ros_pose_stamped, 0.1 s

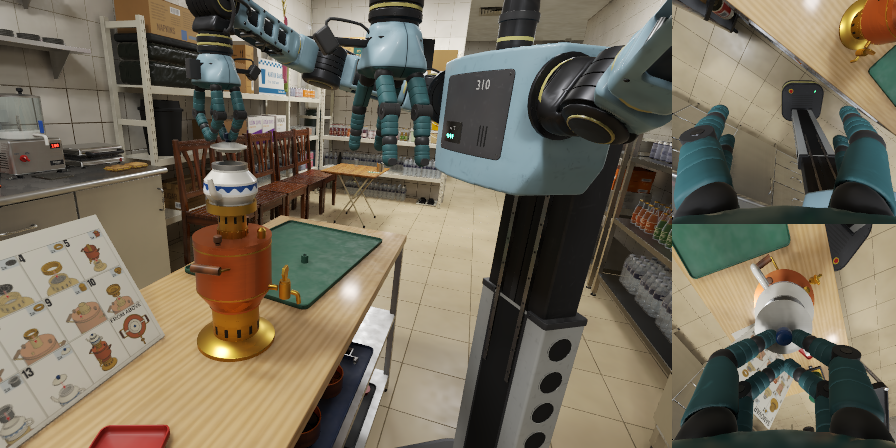R 571 -104 449, 0 0 -100, -56 83 0, 12, tips 19 -14 130, 19 14 131, -19 5 130, -19 -5 130. L 362 196 464, 0 0 -100, 0 -100 0, 112, tips 19 66 131, 19 -66 131, -19 -66 131, -19 66 131. Base. Camera 532 629 510, -24 -92 -31, -97 24 5
right_pose: {position: {x: 0.5713, y: -0.1035, z: 0.4489}, orientation: {x: -0.292, y: 0.956, z: -0.001, w: 0.000}}
right_gripper: {position: 0.0118}
right_thumb: {thumb_x: 0.0189, thumb_y: -0.0138, thumb_z: 0.1300}
right_index: {index_x: 0.0186, index_y: 0.0142, index_z: 0.1305}
right_middle: {middle_x: -0.0186, middle_y: 0.0054, middle_z: 0.1301}
right_ring: {ring_x: -0.0186, ring_y: -0.0053, ring_z: 0.1297}
left_pose: {position: {x: 0.3616, y: 0.1963, z: 0.4642}, orientation: {x: 1.000, y: 0.000, z: -0.001, w: 0.001}}
left_gripper: {position: 0.1117}
left_thumb: {thumb_x: 0.0186, thumb_y: 0.0661, thumb_z: 0.1310}
left_index: {index_x: 0.0186, index_y: -0.0661, index_z: 0.1311}
left_middle: {middle_x: -0.0186, middle_y: -0.0661, middle_z: 0.1311}
left_ring: {ring_x: -0.0186, ring_y: 0.0661, ring_z: 0.1310}
base: {forward: 0.0000, left: 0.0000, turn_left: 0.000}

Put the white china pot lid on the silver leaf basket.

right_pose: {position: {x: 0.5711, y: -0.1035, z: 0.4467}, orientation: {x: -0.292, y: 0.956, z: -0.001, w: 0.000}}
right_gripper: {position: 0.0000}
right_thumb: {thumb_x: 0.0189, thumb_y: -0.0037, thumb_z: 0.1260}
right_index: {index_x: 0.0186, index_y: -0.0046, index_z: 0.1216}
right_middle: {middle_x: -0.0186, middle_y: -0.0113, middle_z: 0.1211}
right_ring: {ring_x: -0.0186, ring_y: 0.0101, ring_z: 0.1210}
left_pose: {position: {x: 0.3617, y: 0.1963, z: 0.4642}, orientation: {x: 1.000, y: 0.000, z: -0.001, w: 0.000}}
base: {forward: -0.0001, left: -0.0001, turn_left: 0.000}
